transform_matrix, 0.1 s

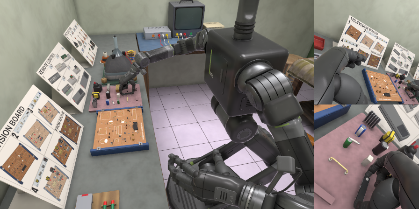R 446 -383 15, 1 1 -100, 99 16 1, 31, tips 15 15 124, 15 78 125, 6 44 69, -9 40 61, -21 40 55. L 276 351 281, 9 -96 -27, -99 -8 -7, 96, tips 15 12 123, 21 -106 124, 4 -106 125, -13 -107 122, -28 -104 102. Base. Camera 414 658 685, -11 -79 -60, -99 15 -1
right matrix: -0.158 0.987 0.008 0.446 0.987 0.158 0.006 -0.383 0.005 0.009 -1.000 0.015; gripper: 0.031; thumb: 0.015 0.015 0.124; index: 0.015 0.078 0.125; middle: 0.006 0.044 0.069; ring: -0.009 0.040 0.061; little: -0.021 0.040 0.055
left matrix: -0.048 -0.995 0.093 0.276 -0.272 -0.077 -0.959 0.351 0.961 -0.071 -0.266 0.281; gripper: 0.096; thumb: 0.015 0.012 0.123; index: 0.021 -0.106 0.124; middle: 0.004 -0.106 0.125; ring: -0.013 -0.107 0.122; little: -0.028 -0.104 0.102
base: 0.000 0.000 0.000

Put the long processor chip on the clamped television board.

right matrix: -0.162 0.987 0.008 0.446 0.987 0.162 0.007 -0.382 0.005 0.009 -1.000 0.025; gripper: 0.016; thumb: 0.015 0.019 0.124; index: 0.015 0.073 0.125; ring: -0.010 0.041 0.061
left matrix: -0.047 -0.995 0.093 0.276 -0.272 -0.077 -0.959 0.350 0.961 -0.071 -0.267 0.282
